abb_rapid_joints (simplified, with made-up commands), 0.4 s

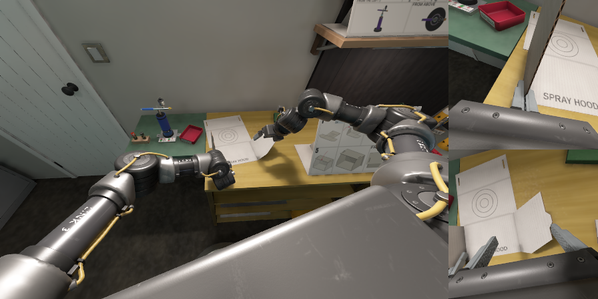R joints 61 63 -67 114 -69 -32 -42, 533 -392 939, 48 3 -88, -11 -99 -9, 110. L joints 66 -16 -109 73 -59 -68 -16, 533 -127 837, 77 -8 -64, -11 -99 0, 1. Torso joints 787. Base. Camera 119 -25 1477, 59 -21 -78, -33 -94 0
T_ROB_R: MoveAbsJ [61.5,62.8,-67.2,113.8,-69.3,-31.8,-42.4], v10, fine, tool0;
T_ROB_R: g_MoveTo 110.0;
T_ROB_L: MoveAbsJ [66.3,-16.1,-109.0,72.7,-58.8,-67.8,-16.2], v10, fine, tool0;
T_ROB_L: g_MoveTo 0.9;
Set_torso [787.0];
Set_base [0.0,0.0,0.0];

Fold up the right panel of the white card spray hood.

T_ROB_R: MoveAbsJ [68.9,57.3,-69.4,118.1,-71.9,-27.6,-29.2], v300, fine, tool0;
T_ROB_L: MoveAbsJ [66.3,-16.4,-110.1,72.0,-57.1,-66.7,-16.8], v20, fine, tool0;
T_ROB_L: g_MoveTo 0.2;
